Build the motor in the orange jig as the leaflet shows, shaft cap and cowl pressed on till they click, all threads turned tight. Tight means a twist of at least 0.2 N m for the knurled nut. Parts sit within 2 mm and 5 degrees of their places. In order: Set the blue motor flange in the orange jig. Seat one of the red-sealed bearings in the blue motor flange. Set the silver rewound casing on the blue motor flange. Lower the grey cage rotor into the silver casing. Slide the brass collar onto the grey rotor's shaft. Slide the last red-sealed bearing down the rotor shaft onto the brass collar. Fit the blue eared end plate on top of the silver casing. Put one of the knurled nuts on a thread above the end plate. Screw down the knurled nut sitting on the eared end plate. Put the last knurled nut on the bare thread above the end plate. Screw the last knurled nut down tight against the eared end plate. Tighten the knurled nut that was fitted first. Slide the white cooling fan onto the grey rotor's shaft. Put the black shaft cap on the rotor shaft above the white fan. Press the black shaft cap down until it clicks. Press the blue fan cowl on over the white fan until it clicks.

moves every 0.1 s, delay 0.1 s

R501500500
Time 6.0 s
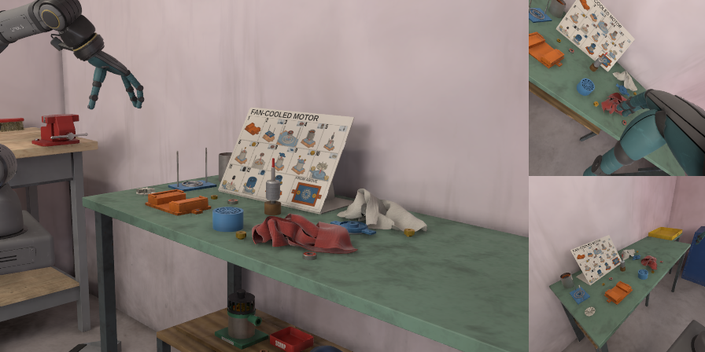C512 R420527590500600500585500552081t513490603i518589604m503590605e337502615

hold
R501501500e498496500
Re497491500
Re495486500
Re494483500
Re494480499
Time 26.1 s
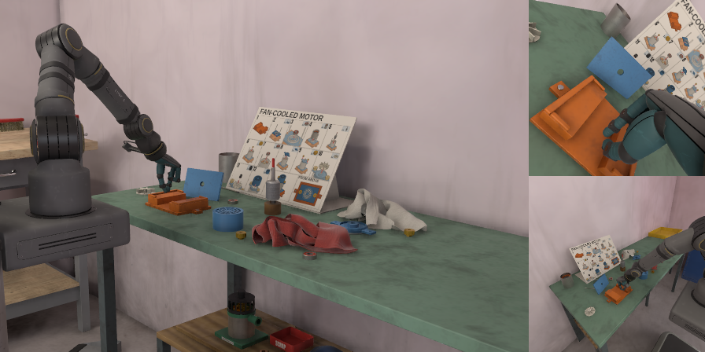C512 R433597700500600500574500567001t510524602i518537604m505537555e379497636

Rt506536481i506469474m500500501
Ri508473475m500500498
Rt506519488i505489489
Rt502500501i501506504m500498506
Rt499476513i498532518m499502527
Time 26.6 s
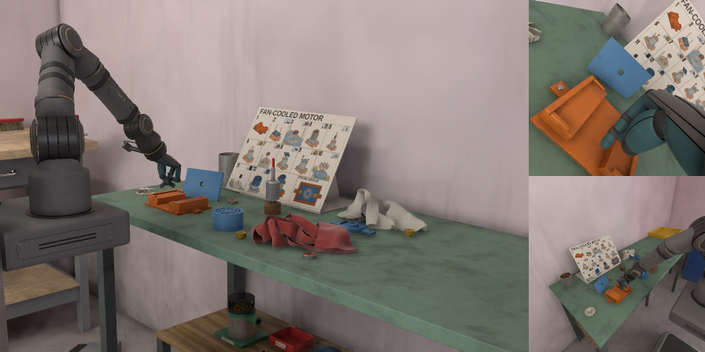C512 R433597700500600500574500567000t511550591i520517589m505537555e379497636

Rt495453513i499560517m499529546
Rt500450509i504565509m500551541
Rt502462502i506544500m501544522
Rt501478497i504521495m501524504
Rt503488498i501507498m501512500
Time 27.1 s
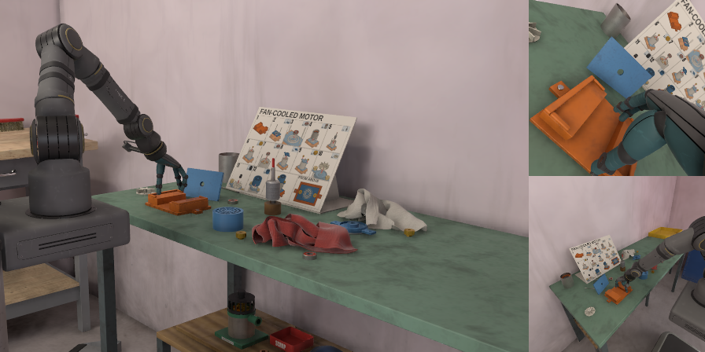C512 R433597700500600500574500567073t509497605i521585606m505580606e379497636

hold
Ri499501500m500505500
Rt501499500
hold
Rt501501501i499499501
R504497501t501512502i499494502m500495500
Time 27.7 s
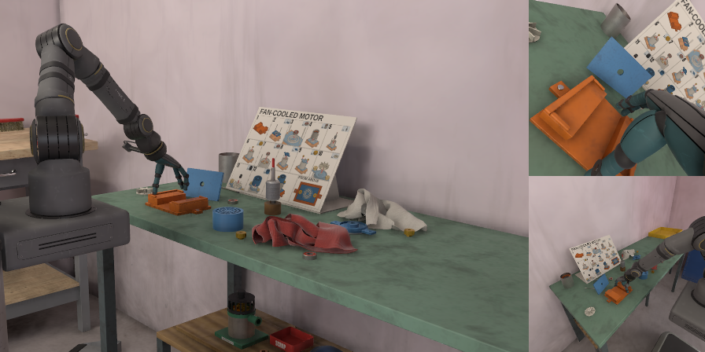C512 R433597700500600500574500567081t512488603i521590604m505589606e379497636

R510492503498498501500t501517502i499489502m500490500
R519483505496496502500t501512501i500486501m500489500
R528474508494494504500t500508500m500489499
R535467510493493505500i500492499m500489500
R539464511493493506500t500502498i500491499m500488500
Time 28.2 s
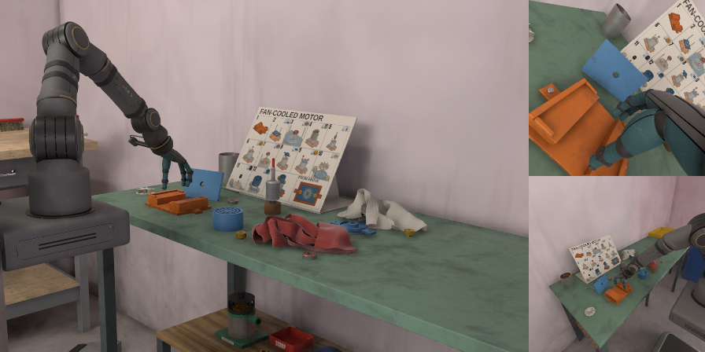C512 R437593702498600496571504570059t513504606i520575606m505577605e384496635

R536466511494493506500t500507499i500496500m500495500
R528474508495495505500t500504500i500496500m500496500
R519483505497496503500t500505500m500498500
R510491502t500502500
Rt501511499i500495500m500495499
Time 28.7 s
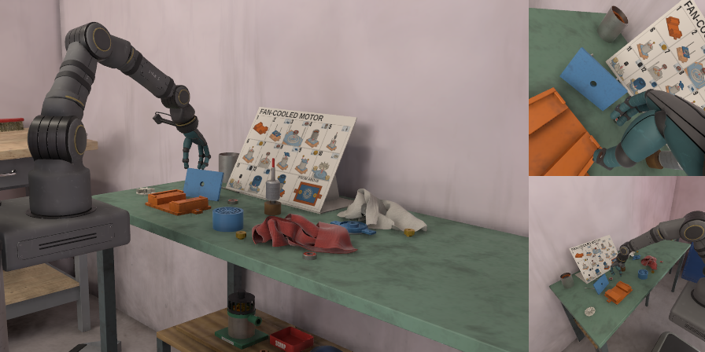C512 R451580706492599486564516575044t513510604i520567605m505567605e397496635

Rt500501500i500499500m500499500
Rt500499500m500501500
Rt500497500
Rt500499500m500501500
B502508500
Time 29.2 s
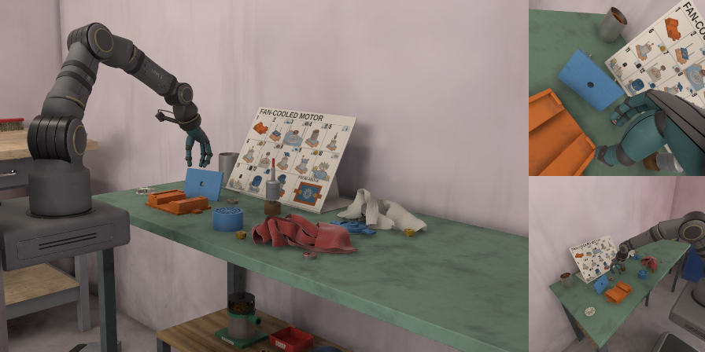C512 R452580706491599486563516576040t513513604i520565605m505565605e398496635

B506522500
B511537500
B514546500
B515550501
B514547501
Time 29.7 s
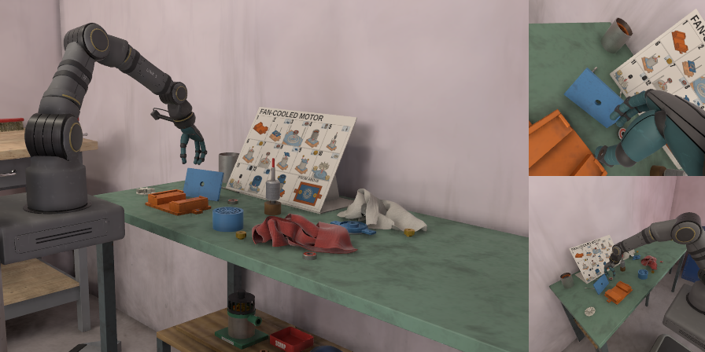C512 R445580719491599486563516576040t513513604i520565605m505566605e391496647

B511538500
B507523500
R502498497
hold
hold
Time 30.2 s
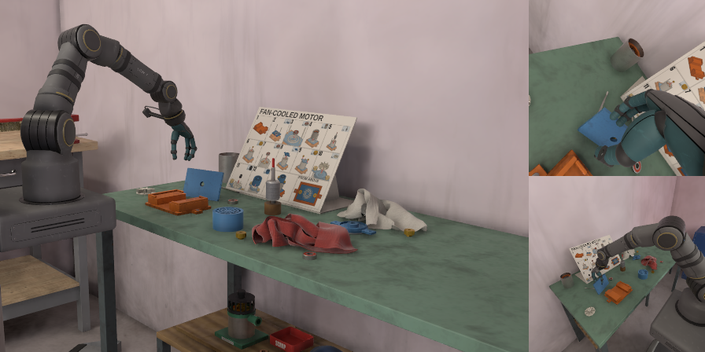C512 R437580735492599486563516576040t513513604i520565605m505566605e384496663

hold
hold
hold
hold
R508500502499499501500
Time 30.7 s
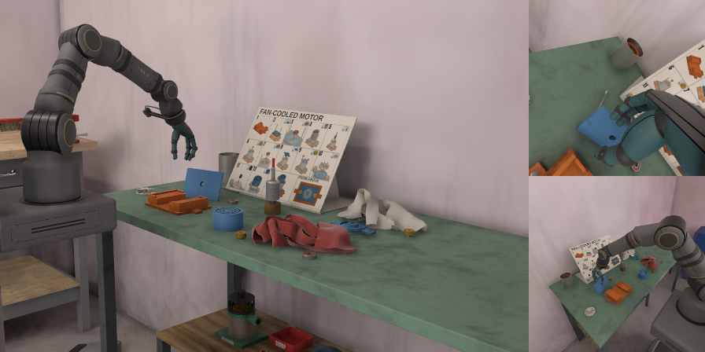C512 R438579734491599486563516576040t513513604i520565605m505566605e384496663

R517500505497497503500
R531501509494495505500
R540503511492493507500
R543508512492492508500
R540514510493492508500
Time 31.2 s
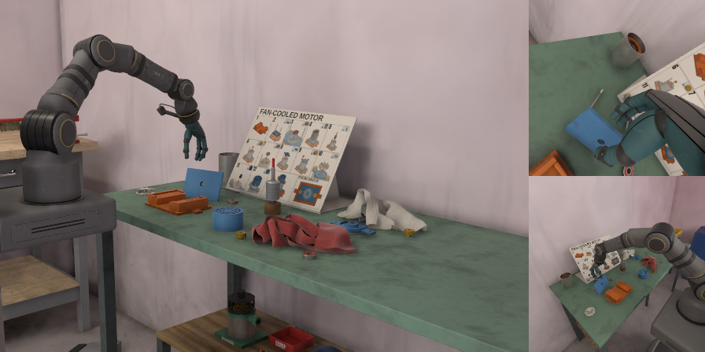C512 R448580738487597478557526578040t513513604i520565605m505566605e392502667

R528517506
R516517503498497503500
R505511501
hold
R501501500
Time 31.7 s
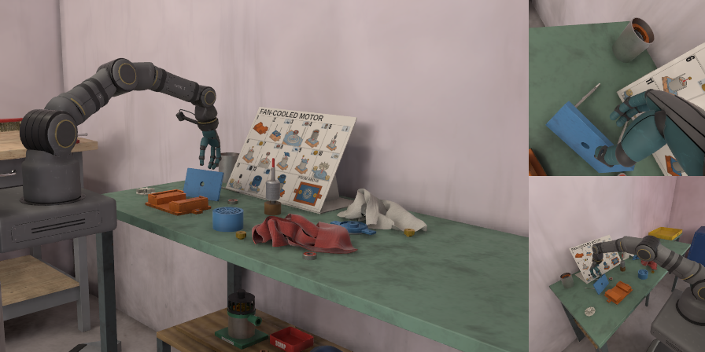C512 R457586739482594472550534580040t513513604i520565605m505566605e404517673

hold
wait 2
R499505498
R497511496
R496515494
R496516494
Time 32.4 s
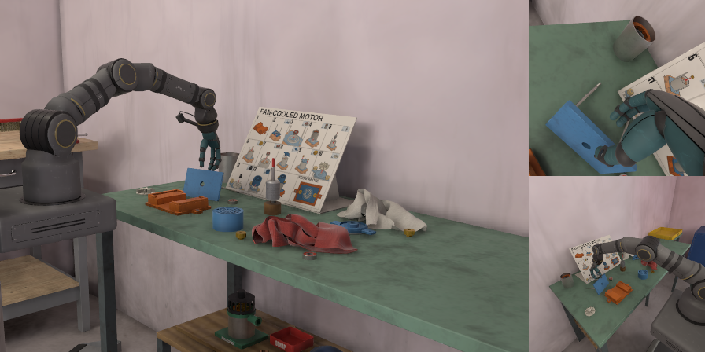C512 R456588739482594472550533580040t513513604i520565605m505566605e404517673

R497515494
R498512495
R499508497
hold
R500501499
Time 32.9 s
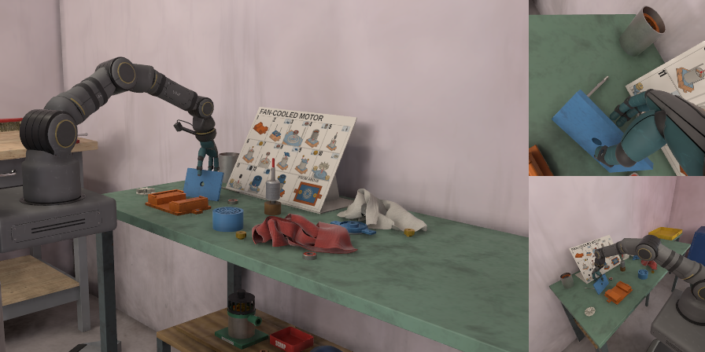C512 R455594737482594472550533580040t513513604i520565605m505566605e403516673

hold
hold
Rt500503500i500497500m500497500
Rt500505500i500495500m500495500
Ri500495500m500495500
Rt500504500i500495500m500495500
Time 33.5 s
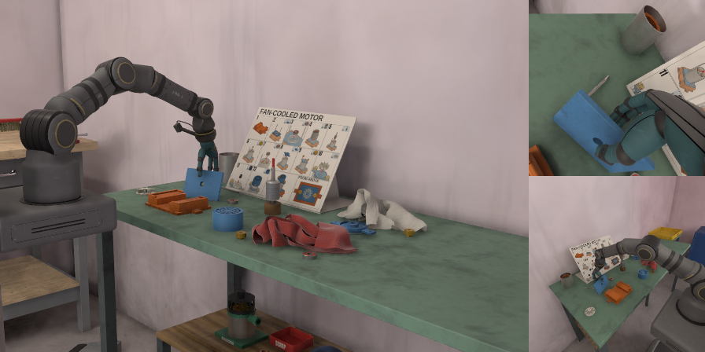C512 R455595737482594472550533580033t513516604i520562605m505562605e403516673

Rt500504500i500495500m500495500
Rt500504500i500495500m500495500
Rt500504500i500495500m500495500
Rt500504500i500495500m500495500
Rt500504500i500495500m500495500
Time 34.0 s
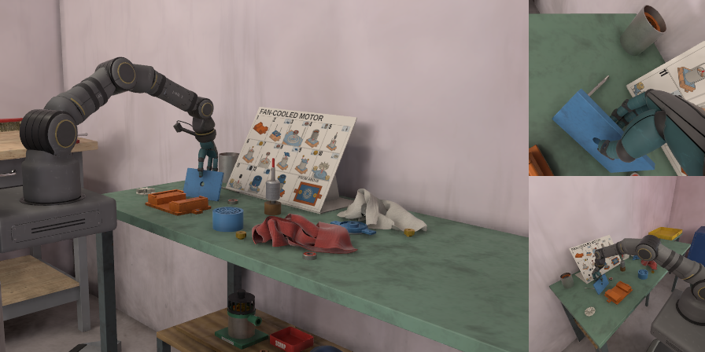C512 R455594737482594472550533580020t513522604i520554605m505555605e403516673

Rt500504500i500495500m500495500
Rt499504500i500494500m500495500
Rt499504500i500494500m500495500
Rt500504500i500500499m500501500
Rt501505499i499496499m500498499
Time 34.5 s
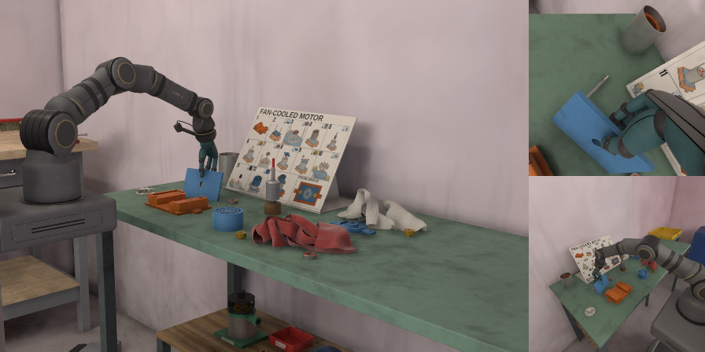C512 R455594737482594472550533580009t513526605i520548606m505548606e403516673

Rt502517494i498490496m500492496
Rt503527488i497484494m499486493
Rt503529485i497484492m499485491
Rt503530485i496484493m498484491
hold
hold
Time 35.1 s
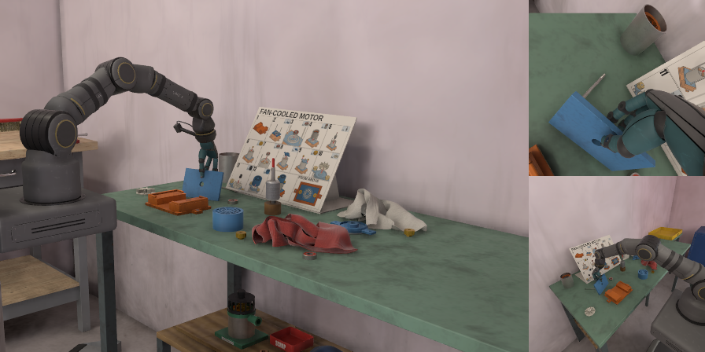C512 R455595737482594472550533580006t513528604i524545605m503548605e403516673

hold
hold
R500493499
R499485499
R497473497t503531484
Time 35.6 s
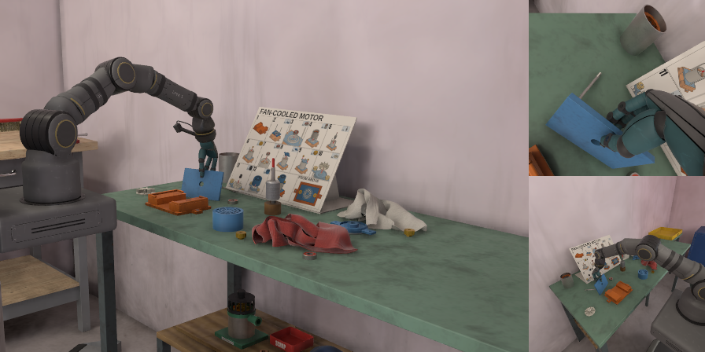C512 R455594737482594472551533580006t514528604i524544605m507548605e403516673

R494463494501501499500
R492460488504502495500t506530485m496482490
R489466482508504492500
R488477478511505489500
R488487477513506488500t508530485m498481489
